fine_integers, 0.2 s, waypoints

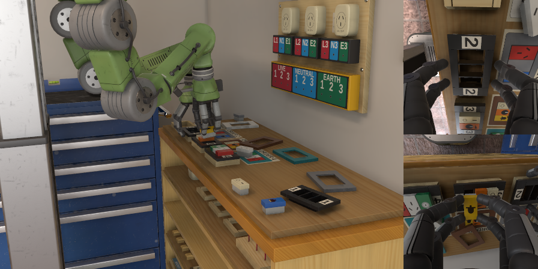R 370 49 85, 11 14 -98, 0 99 14, 17, tips 18 -17 146, 18 17 146, -18 17 146, -18 -17 146. L 375 200 40, 0 0 -100, 100 -1 0, 72, tips 18 45 147, 18 -44 147, -18 -44 147, -18 44 147. Base. Camera -22 -1155 391, 29 92 -25, 95 -30 -2
36979,4900,8519,83,30206,2147,1746,1769,-1672,14648,1842,1674,14629,-1842,1696,14612,-1842,-1666,14605,37460,20028,4044,-22321,-22097,77,7217,1816,4457,14669,1842,-4361,14666,-1842,-4390,14660,-1842,4428,14661,0,0,0

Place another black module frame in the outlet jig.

36996,4922,8288,79,30169,2132,254,1751,-761,14334,1942,387,14128,-1742,467,14192,-1742,-480,14110,37463,20000,4262,-22318,-22091,67,7251,1817,4501,14669,1842,-4423,14665,-1842,-4427,14661,-1842,4486,14659,6,-4,-1
